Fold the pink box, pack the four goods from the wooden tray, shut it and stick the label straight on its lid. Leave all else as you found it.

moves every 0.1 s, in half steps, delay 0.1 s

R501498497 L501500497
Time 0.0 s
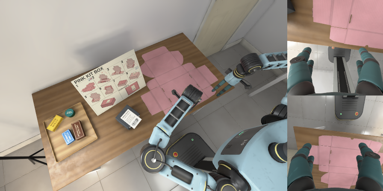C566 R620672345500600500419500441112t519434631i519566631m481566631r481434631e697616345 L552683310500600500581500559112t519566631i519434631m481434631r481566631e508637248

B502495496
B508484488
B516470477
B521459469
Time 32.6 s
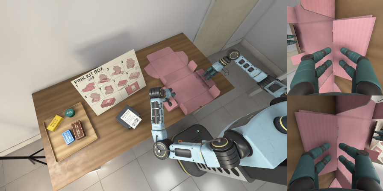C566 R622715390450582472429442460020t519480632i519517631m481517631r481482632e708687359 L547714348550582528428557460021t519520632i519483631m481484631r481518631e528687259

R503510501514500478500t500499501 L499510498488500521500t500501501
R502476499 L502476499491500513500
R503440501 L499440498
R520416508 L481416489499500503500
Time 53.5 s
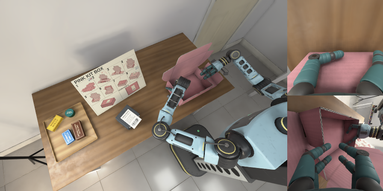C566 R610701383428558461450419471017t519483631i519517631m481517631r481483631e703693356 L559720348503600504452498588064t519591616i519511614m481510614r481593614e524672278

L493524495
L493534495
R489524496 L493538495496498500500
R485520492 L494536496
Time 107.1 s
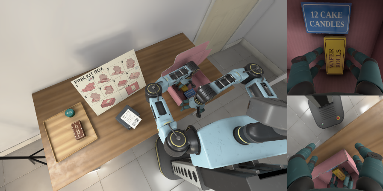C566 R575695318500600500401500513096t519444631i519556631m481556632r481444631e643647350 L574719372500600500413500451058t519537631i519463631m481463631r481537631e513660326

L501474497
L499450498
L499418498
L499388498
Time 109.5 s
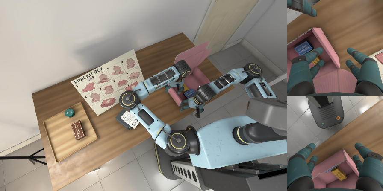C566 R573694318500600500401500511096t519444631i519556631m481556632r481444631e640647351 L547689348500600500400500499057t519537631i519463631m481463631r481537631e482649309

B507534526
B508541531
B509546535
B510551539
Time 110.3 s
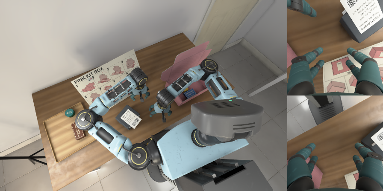C566 R520695310500600500400500491096t519444631i519556631m481556632r481444631e580647356 L489690335500600500402500479057t519537631i519463631m481463631r481537631e434649283

B512566550
B512566550
B512565550
B512563548
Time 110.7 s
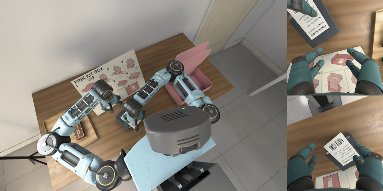C566 R483695298500600500403500476096t519444631i519556631m481556632r481444631e536647352 L448690317500600500407500464057t519537631i519463631m481463631r481537631e402649258

B512560546
B511557543
B510553540
B510548536
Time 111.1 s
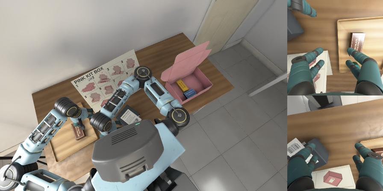C566 R451695281500600500407500463096t519444631i519556631m481556632r481444631e495647343 L413690295500600500413500451057t519537631i519463631m481463631r481537631e376649230

B509541532
B507535527
B506528521
B505521516
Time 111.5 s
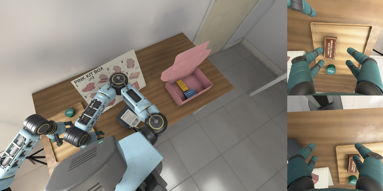C566 R429695267500600500411500453096t519444631i519556631m481556632r481444631e468647333 L391690277500600500418500443057t519537631i519463631m481463631r481537631e361649209

B503513510
hold
hold
hold
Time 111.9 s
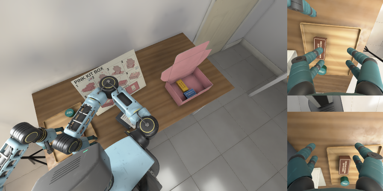C566 R423695261500600500413500451096t519444631i519556631m481556632r481444631e459647329 L383690271500600500420500440057t519537631i519463631m481463631r481537631e356649202

hold
hold
Rt500502500i500498500m500498500r500502500 L493504521t500505500i500495500m500495500r500505500
Rt500504501i500495501m500495501r500505501 L490508552t500509500i500491500m500491500r500509500
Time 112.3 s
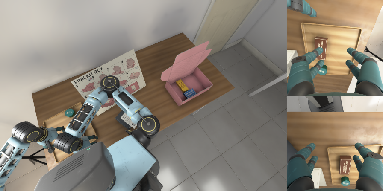C566 R423695262500600500413500451096t519444631i519556631m481556632r481444631e459647329 L384690271500600500420500440057t519537631i519463631m481463631r481537631e356649202

Rt500502500i500498500m500498500r500502500 L480516592
Rt500503501i500495501m500496501r500505501 L473522622
Rt500499499i500501499m500502499r500498499 L462526652
Ri500501499m500501499r500499499 L459532667
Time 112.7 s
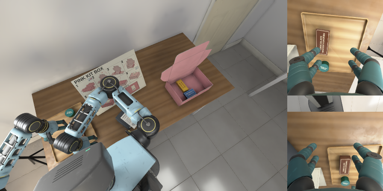C566 R423695262500600500413500451089t519447632i519553632m481553632r481447632e459647328 L381692283501600499420500440073t519545631i519455631m481456631r481544631e358650212

L461538659
L467546638
L478552593
L488552553
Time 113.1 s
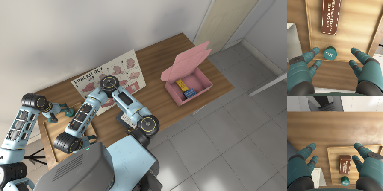C566 R423695262500600500413500451091t519446631i519554631m481554631r481447631e459647328 L374698309501600498420500440074t519545631i519454631m481455631r481545631e369650234

L495538522
L497522508
hold
hold
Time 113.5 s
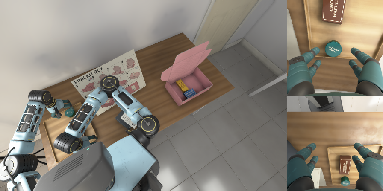C566 R423694262500600500413500451091t519446631i519554631m481554631r481447631e459647328 L373705316500600500420500440075t519545631i519454631m481455631r481545631e375652239

hold
hold
L506516499500502500500t500496500i500505500m500505500r500495500
L510532502
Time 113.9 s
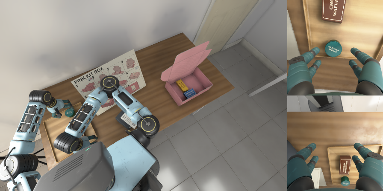C566 R423695262500600500413500451091t519446631i519554631m481554631r481447631e459647328 L372705316500600500420500440074t519545631i519454631m481455631r481545631e375652239

L512542501t500496500i500505500e508514507
L510544502t500496500i500505500m500505500r500495500
L506542499t500498500i500503500m500503500r500497500
L504540498t500494500i500509500m500509500r500491500
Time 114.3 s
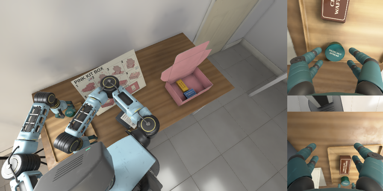C566 R423695262500600500413500451091t519446631i519554631m481554631r481447631e459647329 L374712317500600500419500441064t519540631i519460631m481460631r481540631e376654240

L502536499t500498500i500503500m500503500r500497500
L502530499t500495499i500508499m500508499r500492499
L502520499t500501500i500498500m500498500r500502500
Lt500501500i500497500m500497500r500503500
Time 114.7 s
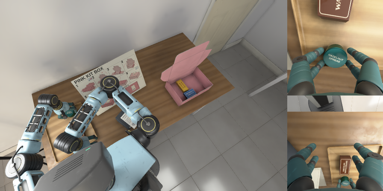C566 R423695262500600500413500451091t519446631i519554631m481554631r481447631e459647328 L374718317500600500419500441054t519536631i519466631m481466631r481534631e376657240

hold
hold
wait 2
Lt500495500i500505500m500505500r500495500
hold
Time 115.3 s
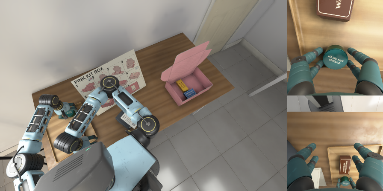C566 R423695262500600500413500451091t519446631i519554631m481554631r481447631e459647328 L374719317500600500419500441059t519538631i519462631m481463631r481537631e377658240

Lt500495500i500505500
Lt500495500i500505500m500505500r500495500
Lt500495500i500505500m500505500r500495500
Lt500495500i500505500m500505500r500495500
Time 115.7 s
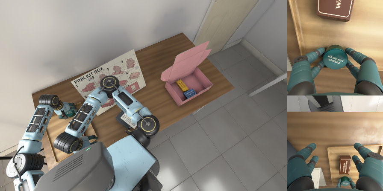C566 R423695262500600500413500451091t519446631i519554631m481554631r481447631e459647328 L374719317500600500419500441047t519531631i519468631m481468631r481532631e377658240

Lt500498500i500505500m500505500r500495500
Lt500500499i500500499m500500499r500495500
Lt500497499i500503499m500503499r500497499
Lt500493498i500508498m500508498r500493498
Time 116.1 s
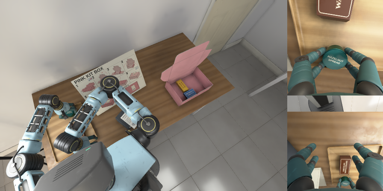C566 R423695262500600500413500451091t519446631i519554631m481554631r481447631e459647328 L374719317500600500419500441044t519530631i519469631m481470631r481528631e377658240

Lt500490498i500514497m500514497r500488497
Li500515497m500515497r500487497
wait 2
L501492497
L501484497
L501470497
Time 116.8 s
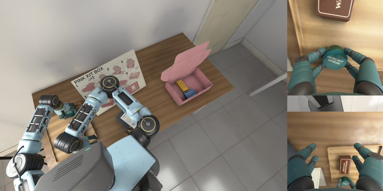C566 R423695262500600500413500451091t519446631i519554631m481554631r481447631e459647328 L374719317500600500419500441041t519528630i519471631m481472631r481527631e377658240

L501456497
L501444497
L502440499
L504448498
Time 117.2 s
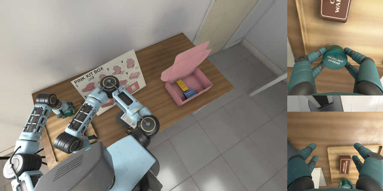C566 R423695262500600500413500451091t519446631i519554631m481554631r481447631e459647328 L374713317500600500419500441041t519528630i519471631m481472631r481527631e376655240

L504466498
hold
hold
hold
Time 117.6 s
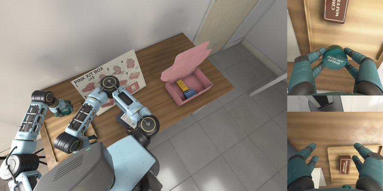C566 R423695262500600500413500451091t519446631i519554631m481554631r481447631e459647328 L374706317500600500419500441041t519528630i519471631m481472631r481527631e375653240

hold
L499474489500496500500
L496452478500486500500
L486446449500462500500e459478451
L477452420500436500500
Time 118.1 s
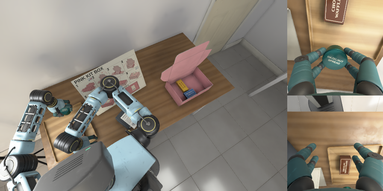C566 R423695262500600500413500451091t519446631i519554631m481554631r481447631e459647329 L374703316500600500421500439041t519528630i519471631m481472631r481527631e374652239

L470462397500416500500
R498500501 L467468387499408498500
R486502513 L467470382499404498500
R467502529 L467470382499404498500
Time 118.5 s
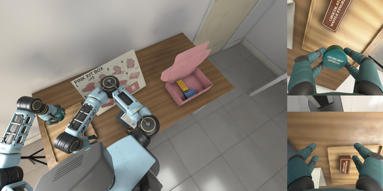C566 R423695262500600500413500451091t519446631i519554631m481554631r481447631e459647329 L369696302500600501451501413041t519528630i519471631m481472631r481527631e364650225

R444506549 L467470381497404499500e464494393
R423508566 L467470381497404499500
R403510585 L467470381497404499500
R393512596 L467472382499404498500
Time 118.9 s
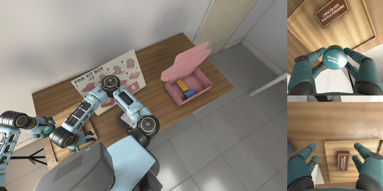C566 R415695269500600500413500451092t519446631i519554631m481554631r481447631e460648330 L363692283500600501503501400041t519528630i519471631m481472631r481527631e357650207

R398522592501502502500 L469472386499406498500
R414534579 L472474391497412499500
R444542554 L475478408497426499500
R470544530 L483482428497442499500
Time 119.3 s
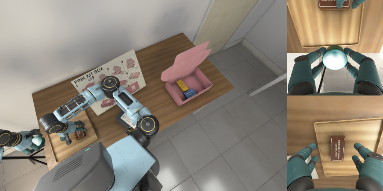C566 R398699283501600499413501451092t519446631i519554631m481554631r481447631e459649329 L358687264500600501553501415041t519528630i519471631m481472631r481527631e356649189

R488534512 L491488458499464498500
hold
R501508502 L501496493
L501498497498498501500
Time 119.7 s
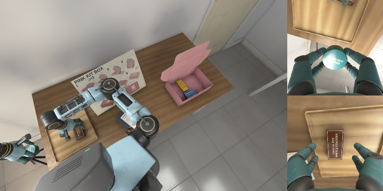C566 R394705287500600500413500451092t519446631i519554631m481554631r481447631e459652328 L355685255500600501572500431041t519528630i519471631m481472631r481527631e356648181

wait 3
R503500501
hold
R505500502 L504498500
R505500502 L505498502
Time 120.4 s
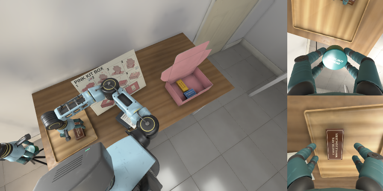C566 R394705287500600500413500451092t519446631i519554631m481554631r481447631e459652328 L355685255500600500573500432041t519528630i519471631m481472631r481527631e356648181

hold
hold
hold
R501514502t500506500i500494500m500495500r500506500e496500497
